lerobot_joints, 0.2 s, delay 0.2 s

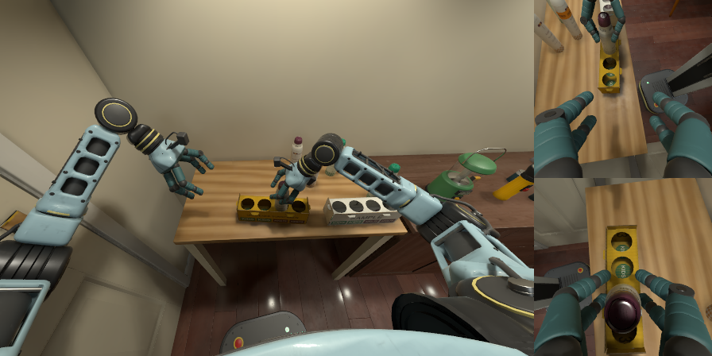R joints 39 49 -42 111 77 -77 62, 473 -127 147, 15 50 -86, 96 -29 0, 30, tips 19 -23 131, 19 24 131, -19 28 132, -19 -28 132. L joints 58 30 -38 87 91 -103 31, 491 98 243, -18 -55 -82, -95 30 0, 76, tips 19 46 131, 19 -46 132, -19 -46 131, -19 46 131. Torso joints 719. Base. Head -12 48. Camera 131 -17 617, 65 -14 -75, -21 -98 0
{"right_j1.pos": 39.5, "right_j2.pos": 48.8, "right_j3.pos": -42.3, "right_j4.pos": 111.3, "right_j5.pos": 76.9, "right_j6.pos": -77.1, "right_j7.pos": 62.2, "right_grip.pos": 27, "right_thumb_x.pos": 18.6, "right_thumb_y.pos": -23.1, "right_thumb_z.pos": 131.1, "right_index_x.pos": 18.6, "right_index_y.pos": 23.5, "right_index_z.pos": 131.3, "right_middle_x.pos": -18.6, "right_middle_y.pos": 27.8, "right_middle_z.pos": 131.7, "right_ring_x.pos": -18.6, "right_ring_y.pos": -28.2, "right_ring_z.pos": 131.9, "left_j1.pos": 57.8, "left_j2.pos": 30.4, "left_j3.pos": -38.5, "left_j4.pos": 87.5, "left_j5.pos": 90.9, "left_j6.pos": -103.4, "left_j7.pos": 30.7, "left_grip.pos": 68, "left_thumb_x.pos": 18.6, "left_thumb_y.pos": 45.6, "left_thumb_z.pos": 131.4, "left_index_x.pos": 18.6, "left_index_y.pos": -46.1, "left_index_z.pos": 131.5, "left_middle_x.pos": -18.6, "left_middle_y.pos": -45.5, "left_middle_z.pos": 131.3, "left_ring_x.pos": -18.6, "left_ring_y.pos": 45.9, "left_ring_z.pos": 131.4, "t1.pos": 719.0, "forward.pos": 0.0, "left.pos": 0.0, "turn_left.pos": 0.0, "pan.pos": -12.0, "tilt.pos": 48.0}

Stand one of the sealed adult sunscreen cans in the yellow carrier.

{"right_j1.pos": 39.3, "right_j2.pos": 48.7, "right_j3.pos": -42.4, "right_j4.pos": 111.1, "right_j5.pos": 76.8, "right_j6.pos": -77.0, "right_j7.pos": 62.0, "right_grip.pos": 29, "right_thumb_x.pos": 18.6, "right_thumb_y.pos": -26.7, "right_thumb_z.pos": 131.1, "right_index_x.pos": 18.6, "right_index_y.pos": 27.1, "right_index_z.pos": 131.3, "right_middle_x.pos": -18.6, "right_middle_y.pos": -10.7, "right_middle_z.pos": 114.2, "right_ring_x.pos": -18.6, "right_ring_y.pos": 10.8, "right_ring_z.pos": 114.3, "left_j1.pos": 57.8, "left_j2.pos": 30.4, "left_j3.pos": -38.5, "left_j4.pos": 87.4, "left_j5.pos": 90.8, "left_j6.pos": -103.4, "left_j7.pos": 30.7, "left_grip.pos": 68, "left_thumb_x.pos": 18.6, "left_thumb_y.pos": 45.9, "left_thumb_z.pos": 131.4, "left_index_x.pos": 18.6, "left_index_y.pos": -46.5, "left_index_z.pos": 131.5, "left_middle_x.pos": -18.6, "left_middle_y.pos": -45.6, "left_middle_z.pos": 131.2, "left_ring_x.pos": -18.6, "left_ring_y.pos": 46.0, "left_ring_z.pos": 131.3, "t1.pos": 718.9, "forward.pos": 0.0, "left.pos": 0.0, "turn_left.pos": 0.0, "pan.pos": -12.0, "tilt.pos": 48.0}
